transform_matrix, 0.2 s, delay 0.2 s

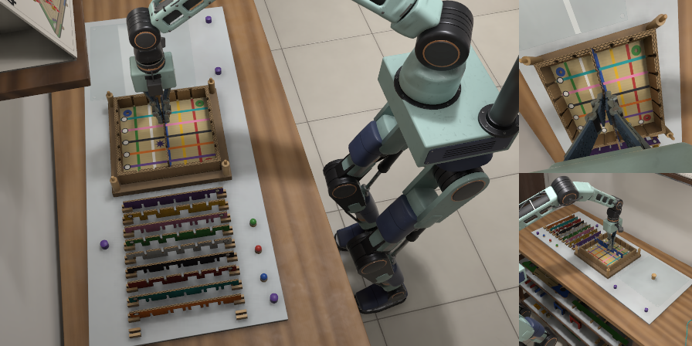R 627 -160 94, -1 1 -100, -100 5 1, 3. Base. Camera 602 793 1231, -12 -54 -83, -97 22 0
matrix: -0.053 -0.999 -0.006 0.627 -0.999 0.053 0.005 -0.160 -0.005 0.006 -1.000 0.094; gripper: 0.003
base: 0.000 0.000 0.000

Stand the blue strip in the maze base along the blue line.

matrix: -0.053 -0.999 0.001 0.627 -0.999 0.053 -0.002 -0.159 0.002 -0.001 -1.000 0.084; gripper: 0.000
